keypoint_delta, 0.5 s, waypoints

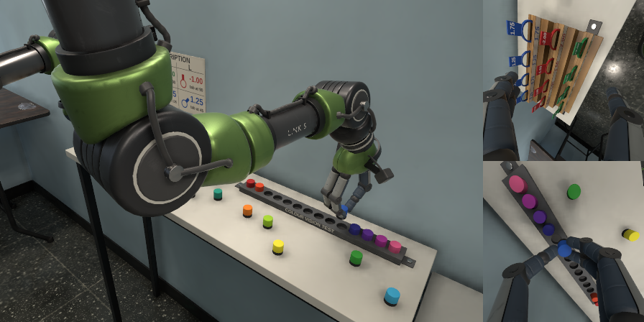R 220 398 544, -3 100 -2, -89 -4 -46, 11, tips 0 -15 144, 12 13 146, -12 13 146. L -349 373 801, 21 88 43, -40 48 -78, 126, tips 0 75 145, 12 -74 147, -12 -74 147. Base. Camera 472, 2 48 88, 100 -3 0

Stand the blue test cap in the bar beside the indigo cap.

R511524510490500495509501506t500511496i500492497m500492497 L499500500501500500501500500 B500500500
